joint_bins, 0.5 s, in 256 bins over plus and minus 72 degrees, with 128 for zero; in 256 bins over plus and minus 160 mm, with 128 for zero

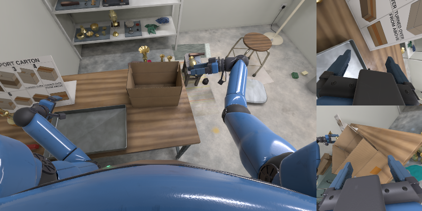R joints 20 38 55 67 -100 -59, 653 -204 187, 16 90 -39, 80 -36 -49, 94. L joints 51 4 110 20 -80 19, 449 548 129, 60 21 -77, 76 -44 47, 94. Torso joints 729. Base. Head 0 62. Camera 95 0 806, 47 0 -88, 0 -100 0

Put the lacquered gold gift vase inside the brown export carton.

125 127 134 125 134 70 255 139 118 126 116 173 106 254 128 128 128 128 128 128
